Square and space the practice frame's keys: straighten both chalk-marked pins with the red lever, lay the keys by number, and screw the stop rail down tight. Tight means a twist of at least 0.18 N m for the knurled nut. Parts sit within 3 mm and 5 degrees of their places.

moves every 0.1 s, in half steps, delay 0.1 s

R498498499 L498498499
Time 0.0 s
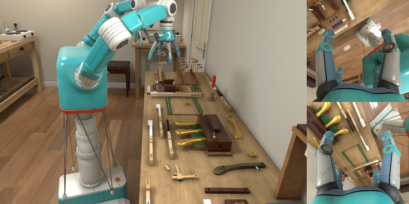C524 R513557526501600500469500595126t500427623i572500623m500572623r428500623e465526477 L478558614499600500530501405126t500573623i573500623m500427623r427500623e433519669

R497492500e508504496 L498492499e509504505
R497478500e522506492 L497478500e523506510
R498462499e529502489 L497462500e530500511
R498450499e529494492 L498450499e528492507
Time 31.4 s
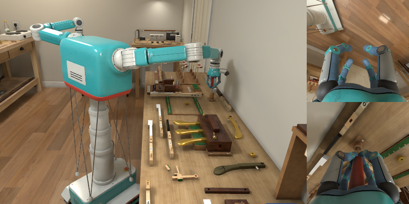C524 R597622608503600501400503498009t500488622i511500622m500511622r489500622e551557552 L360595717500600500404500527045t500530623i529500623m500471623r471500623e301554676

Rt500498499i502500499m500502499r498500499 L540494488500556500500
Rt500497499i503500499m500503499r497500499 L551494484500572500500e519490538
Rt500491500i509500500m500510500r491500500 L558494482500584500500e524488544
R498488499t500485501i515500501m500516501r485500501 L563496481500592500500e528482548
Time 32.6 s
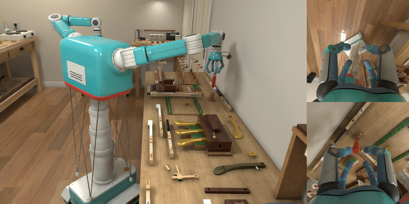C524 R594595606503600502400503495041t500473623i527500623m500528623r473500623e549547549 L398593706500600500556500583049t500531623i531500623m500469623r469500623e323540702

R410474429499478502500 L563492478500594500500e566468532
R401494425500476503500 L563494481501594498500e564468525
R399502425499476504500 L565494480501594498500
R400504426498474503500 L565494480500594500500
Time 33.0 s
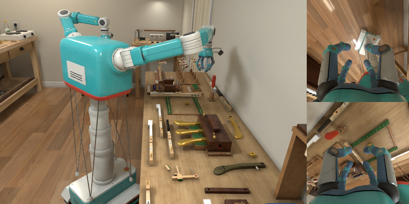C524 R572589589502600501403502476041t500473623i527500623m500528623r473500623e542542523 L414592700500600500599500516049t500531623i531500623m500469623r469500623e342532711

R405504427498476503500 L563494481500594500500
R412504433499478504500 L562494480501594498500
R425502443500482503500 L562494480501592498500e568490513
R441500459500486503500 L555494482500582500500e564492510
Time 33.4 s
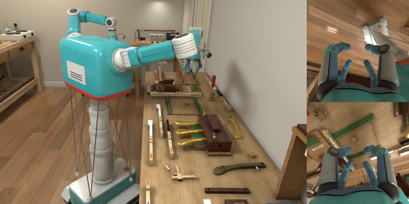C524 R555590576501600501408501462041t500473623i527500623m500528623r473500623e534542509 L427591697500600500589500455049t500531623i531500623m500469623r469500623e355530714

R460500471499490502500 L547494486500568500500e553496507
R477500484499494502500 L536496490501552498500
L523498493501538498500
R498498499 L512498494500522500500
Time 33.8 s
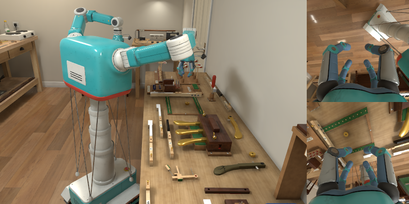C524 R547591571500600500410500456041t500473623i527500623m500528623r473500623e528542501 L436591694500600500559500419049t500531623i531500623m500469623r469500623e367529716

L504498498500508500500
hold
hold
hold
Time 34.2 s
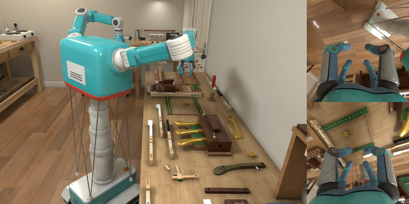C524 R547591571500600500410500456041t500473623i527500623m500528623r473500623e528542501 L437591694500600500553500415049t500531623i531500623m500469623r469500623e369529716

hold
hold
hold
B499500499
B493500497
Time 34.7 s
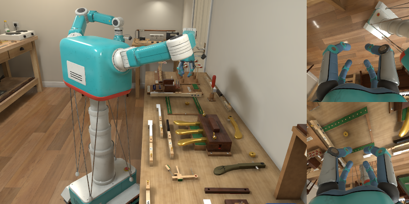C524 R547591571500600500410500456041t500473623i527500623m500528623r473500623e528542501 L437591694500600500553500415049t500531623i531500623m500469623r469500623e369529716

L498496499 B482500492
B472500486
R492494491 B462500480
B453500475
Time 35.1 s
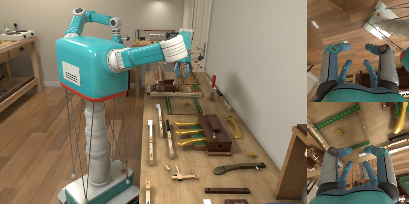C524 R538591559500600500409500459041t500473623i527500623m500528623r473500623e516542489 L432591685500600500551500414049t500531623i531500623m500469623r469500623e363529709

L500498497 B446500471
B441500467
R498496496 B437500463
B435500461
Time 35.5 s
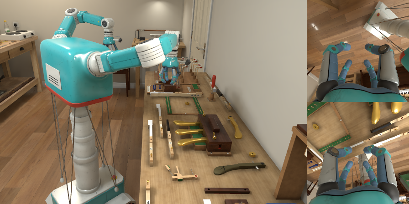C524 R520591537500600500407500464041t500473623i527500623m500528623r473500623e497542472 L421591668500600500546500411049t500531623i531500623m500469623r469500623e356529699

B435500459
R498498499 B437500457
B441500457
B447500457
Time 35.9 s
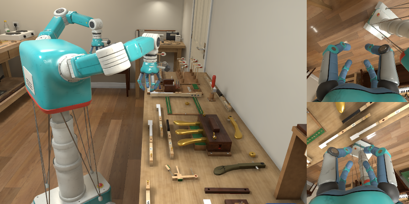C524 R494591509500600500404500471041t500473623i527500623m500528623r473500623e468542447 L406591648500600500539500408049t500531623i531500623m500469623r469500623e343529684

B455500459
B464500464
B474500469
B484500475
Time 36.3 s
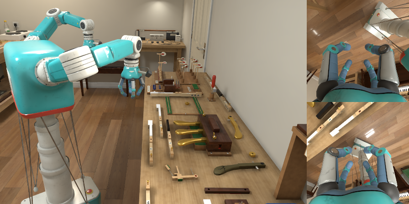C524 R477591491500600500403500477041t500473623i527500623m500528623r473500623e444542429 L397591635500600500533500406049t500531623i531500623m500469623r469500623e335529673

B494499481
B500499482
B502499478
R499498502 B503499471
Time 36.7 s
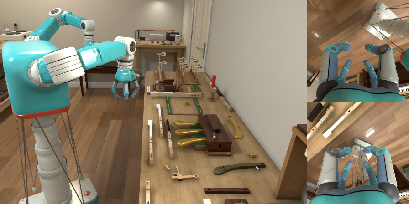C524 R472591484500600500402500482041t500473623i527500623m500528623r473500623e435542422 L401591632500600500528500404049t500531623i531500623m500469623r469500623e339529672

B505498462
B506496454
R503500500 B507496447
R500498497 B507495441
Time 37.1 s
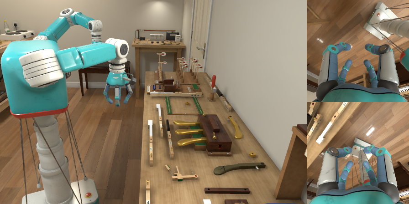C524 R465591470500600500400500496041t500473623i527500623m500528623r473500623e422542415 L415591626500600500515500401049t500531623i531500623m500469623r469500623e357529675

B507492438
B508490435
L502498497 B508488434
B507487436
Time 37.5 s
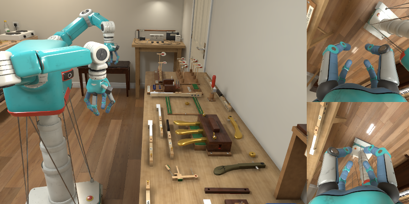C524 R448591447500600500402500522041t500473623i527500623m500528623r473500623e389542405 L439591611500600500489500401049t500531623i531500623m500469623r469500623e399529672

B507484438
B506481442
B506479448
B506477452
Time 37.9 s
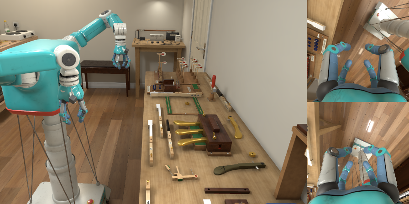C524 R431591433500600500409500540041t500473623i527500623m500528623r473500623e368542403 L455591596500600500470500405049t500531623i531500623m500469623r469500623e425529664

B505475459
B505473468
B505472470
B505471478
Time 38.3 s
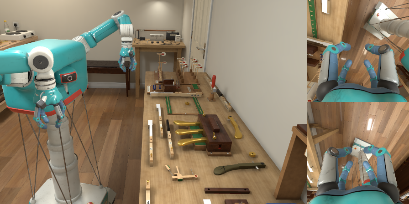C524 R415591425500600500416500554041t500473623i527500623m500528623r473500623e348542405 L465591582500600500455500411049t500531623i531500623m500469623r469500623e447529654

R502498501 L499498502 B504470486
B504470489
B510469486
B522469481
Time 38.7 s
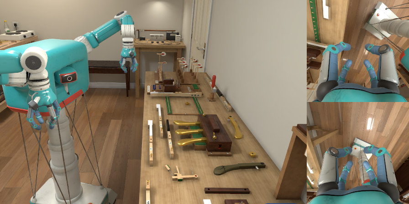C524 R409590423500600500420500559041t500473623i527500623m500528623r473500623e339542407 L467591577500600499450500414049t500531623i531500623m500469623r469500623e456529647

B537469488
B548471487
L506500502 B556472481
B562472476
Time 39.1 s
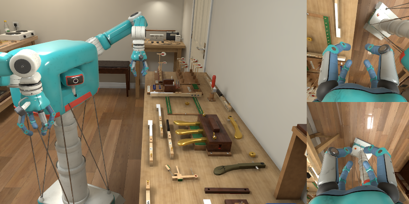C524 R413591412500600500426500568041t500473623i527500623m500528623r473500623e341542405 L488591559500600500441500419049t500531623i531500623m500469623r469500623e484529631

B563472475
B559472476
B552472483
B542472495
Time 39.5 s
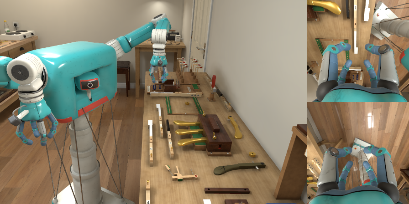C524 R418591401500600500435500576041t500473623i527500623m500528623r473500623e345542403 L510591537500600500431500427049t500531623i531500623m500469623r469500623e511529613

R496496502 B528471505
L493496505
hold
R496496505
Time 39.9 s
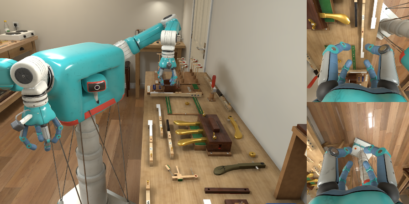C524 R425591397500600500435500576041t500473623i527500623m500528623r473500623e353542398 L517591534500600500431500427049t500531623i531500623m500469623r469500623e522529606

hold
hold
hold
hold
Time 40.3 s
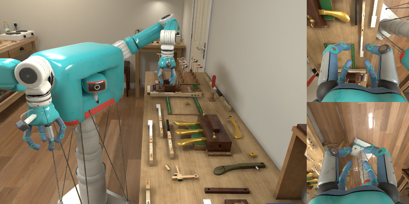C524 R426591396500600500435500576041t500473623i527500623m500528623r473500623e353542398 L517591533500600500431500427049t500531623i531500623m500469623r469500623e522529606

hold
hold
hold
L493514505 B500500500
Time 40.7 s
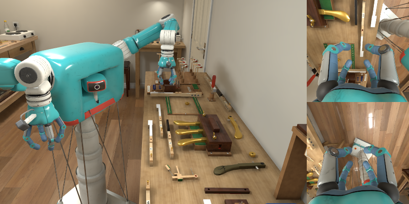C524 R426591396500600500435500576041t500473623i527500623m500528623r473500623e353542398 L517591533500600500431500427049t500531623i531500623m500469623r469500623e522529606

L489532507
L483550509500502500500
R502498501 L482566514
L483584512
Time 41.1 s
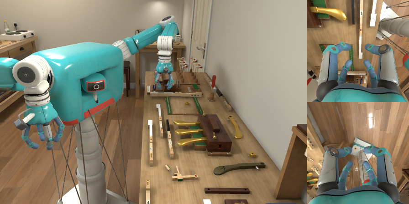C524 R425591397500600500435500576041t500473623i527500623m500528623r473500623e352542399 L514600535500600500431500428049t500531623i531500623m500469623r469500623e523532606

L481592511500502500500e519534489
L485588509e518534484
L491578505
L495564503
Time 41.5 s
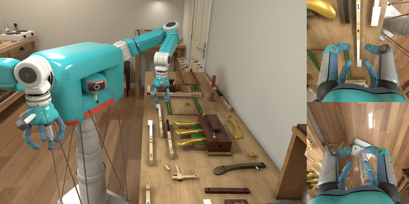C524 R425591396500600500435500576041t500473623i527500623m500528623r473500623e353542398 L511620537500600500430500429049t500531623i531500623m500469623r469500623e527539604

L498548503
L497532500
L498522499
R497498500
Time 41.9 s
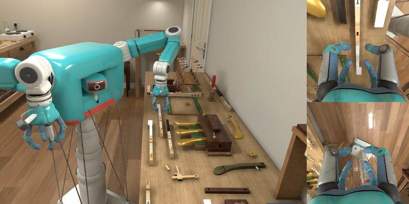C524 R426591397500600500435500576041t500473623i527500623m500528623r473500623e353542398 L511630537500600500430500428049t500531623i531500623m500469623r469500623e530547601

L500502500
hold
hold
L500508500
